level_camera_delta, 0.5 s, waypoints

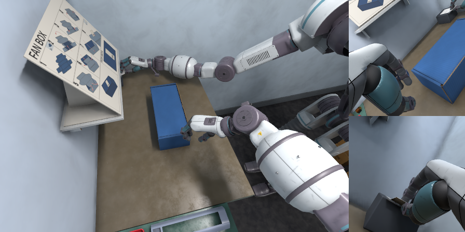R -358 765 980, -84 52 -13, -51 -85 -7, 0, tips 22 55 150, 30 70 154, 6 72 154. L 70 638 388, -20 98 7, 94 21 -28, 26, tips 21 -34 153, 30 -81 155, 5 -82 155. Base. Camera 846, -2 79 61, 100 3 0

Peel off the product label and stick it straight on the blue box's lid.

R504483501500500499500t503525487i498479490m501487494 L499500500500500500499t500500500 B500500500
